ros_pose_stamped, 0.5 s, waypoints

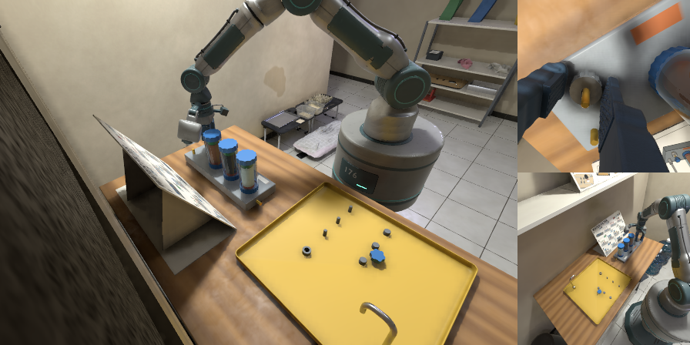R 521 -395 58, 2 8 -100, 68 73 7, 38. Base. Camera 857 328 569, -47 -61 -64, -77 63 -4
pose: {position: {x: 0.5206, y: -0.3948, z: 0.0577}, orientation: {x: -0.364, y: -0.930, z: -0.040, w: 0.004}}
gripper: {position: 0.0378}
base: {forward: 0.0000, left: 0.0000, turn_left: 0.000}

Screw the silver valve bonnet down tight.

pose: {position: {x: 0.5190, y: -0.3977, z: 0.0574}, orientation: {x: -0.365, y: -0.930, z: -0.040, w: 0.005}}
gripper: {position: 0.0203}
